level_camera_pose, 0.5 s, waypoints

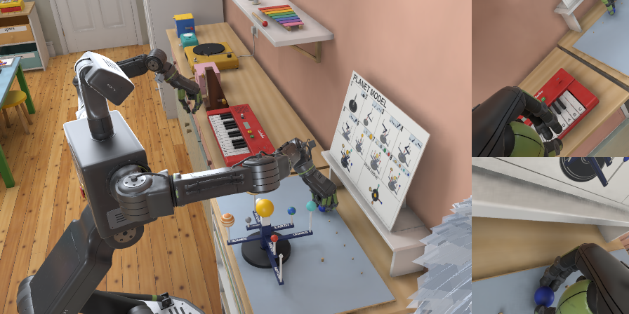R 238 989 1207, 0 100 1, 85 0 -53, 23, tips 15 25 125, 24 63 126, 7 64 126, -10 40 66, -21 39 59. L -208 786 1550, 0 100 0, -100 0 -3, 4, tips 15 -38 124, 24 -56 125, 6 -56 125, -10 -40 66, -22 -39 60. Base. Camera 1802, -3 54 84, 100 5 0
R560747552500600501585500447023t500500500i500500500m500500500r500500500l500500500 L448697637500600500400500497004t500500500i500500500m500500500r500500500l500500500 B500500500

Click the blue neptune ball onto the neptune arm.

R559745552500600501585500447006t501513497i499495497m499494497r500500494l501501495 L448697638500600500400500497004t500500501l500500499
